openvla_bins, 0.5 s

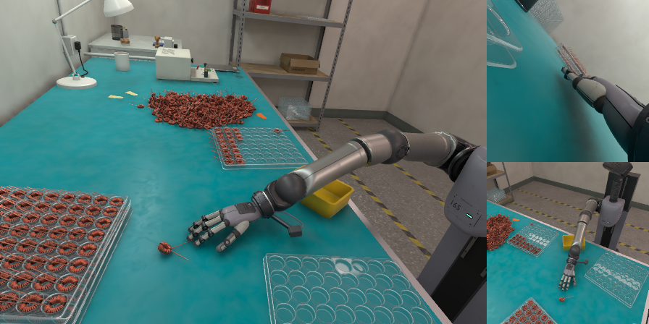R -54 182 630, -52 81 26, -76 -30 -58, 20, tips 58 74 73, 26 103 96, 5 110 101, -17 103 97. Camera 449, 11 -86 -49

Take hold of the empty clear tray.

138 129 126 131 129 123 63 128 128 128 128 128 128 128 128 128 128 128 128
